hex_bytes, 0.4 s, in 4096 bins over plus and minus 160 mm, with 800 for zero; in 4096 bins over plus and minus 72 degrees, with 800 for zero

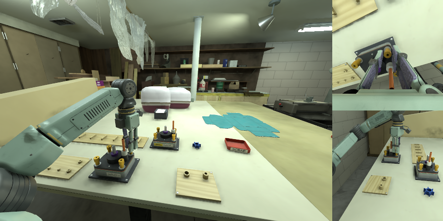R -156 281 422, 0 100 0, 87 0 -50, 23. Base. Camera 374, 0 28 96, 100 0 0

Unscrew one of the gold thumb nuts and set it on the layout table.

7F37FD7F58038014D6E39800800800
